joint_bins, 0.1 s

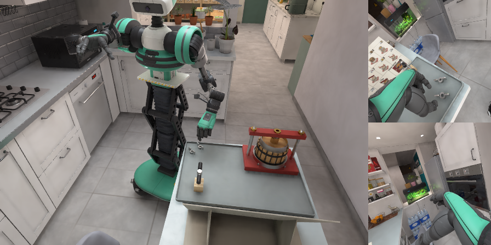R joints 84 39 -65 131 -157 82 -52, 468 16 515, 58 68 -44, 81 -49 32, 96, tips 15 -12 123, 21 106 124, 4 106 125, -13 107 122, -28 104 102. L joints -30 6 43 132 44 -79 -29, 261 407 89, -1 -1 -100, -100 5 1, 20, tips 15 -22 124, 15 -71 125, 6 -44 74, -10 -40 66, -21 -39 60. Torso joints 454. Base. Camera 1086 733 826, -71 -37 -59, -46 89 0

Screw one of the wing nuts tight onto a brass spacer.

128 128 128 128 128 128 128 255 128 128 128 128 128 128 128 128 128 128 128 128 128 128 128 122 135 122 123 134 136 124 53 128 128 128 128 128 128 128 128 128 128 128 128 128 128 128 128 128 128 128
